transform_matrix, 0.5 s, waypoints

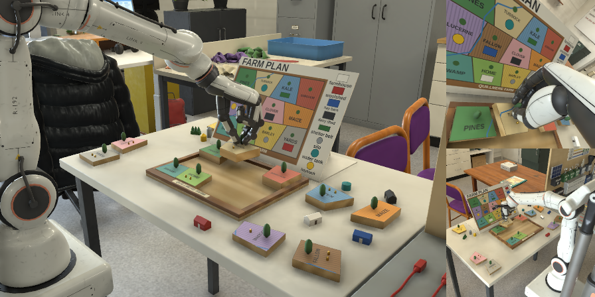R 634 -68 888, 7 -5 -100, 86 -50 9, 2, tips 21 53 176, 34 78 178, 9 75 178, -14 61 80, -31 59 72. Base. Camera -195 -837 1284, 66 67 -35, 71 -70 -1
matrix: 0.499 0.864 0.071 0.634 0.867 -0.497 -0.048 -0.068 -0.006 0.086 -0.996 0.888; gripper: 0.002; thumb: 0.021 0.053 0.176; index: 0.034 0.078 0.178; middle: 0.009 0.075 0.178; ring: -0.014 0.061 0.080; little: -0.031 0.059 0.072
base: 0.000 0.000 0.000

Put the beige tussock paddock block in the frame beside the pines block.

matrix: 0.535 0.844 0.024 0.634 0.842 -0.530 -0.101 -0.068 -0.073 0.075 -0.995 0.879; gripper: 0.000; thumb: 0.022 0.062 0.173; index: 0.033 0.073 0.176; middle: 0.008 0.072 0.176; ring: -0.014 0.060 0.079; little: -0.030 0.059 0.073
